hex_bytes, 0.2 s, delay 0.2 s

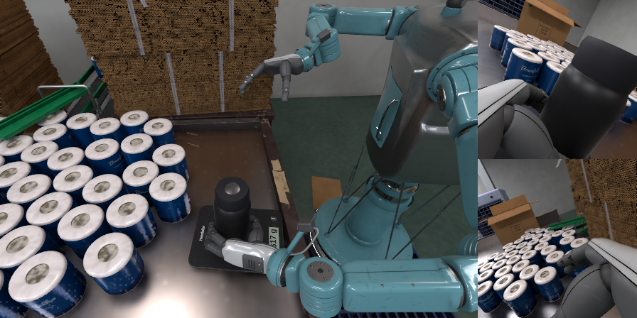R 68 309 588, -39 49 -78, -89 0 45, 96, tips 15 -12 123, 21 106 124, 4 106 126. L -7 486 306, -22 40 89, 97 0 24, 77, tips 17 -1 124, 21 -92 125, 5 -93 125. Camera 565, 1 68 73, 100 -1 0

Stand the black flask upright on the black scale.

80080080080080080000080080080080080080080080080084E7FD60C8008008000007FC8107FD8027F17FF800800800
